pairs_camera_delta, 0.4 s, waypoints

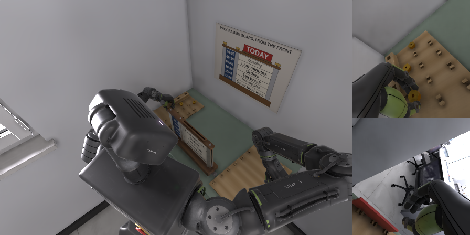R 387 286 765, -13 86 50, 61 46 -64, 13, tips 15 33 124, 24 61 125, 6 60 125, -10 40 66, -21 39 60. L -43 -62 1284, 12 67 73, -79 51 -34, 18, tips 15 -30 125, 24 -63 126, 7 -63 126, -9 -41 57, -21 -41 52. Base. Camera 939, -12 -67 -73

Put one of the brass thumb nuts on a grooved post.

R: position x=+0 y=+0 z=+0 thumb thumb_x=+0 thumb_y=+0 thumb_z=+0 index index_x=+0 index_y=+1 index_z=+0 middle middle_x=+0 middle_y=+0 middle_z=+0 ring ring_x=+0 ring_y=+0 ring_z=+0 little little_x=+0 little_y=+0 little_z=+0 | L: position x=-2 y=-47 z=-90 rotation rx=-1.4 ry=-8.5 rz=-9.4 grip=-15 thumb thumb_x=+2 thumb_y=-15 thumb_z=-4 index index_x=-2 index_y=+8 index_z=-2 middle middle_x=+0 middle_y=+8 middle_z=-3 ring ring_x=-1 ring_y=-1 ring_z=-1 little little_x=+0 little_y=-1 little_z=-2 | base forward=+0 left=+0 turn_left=+0.0
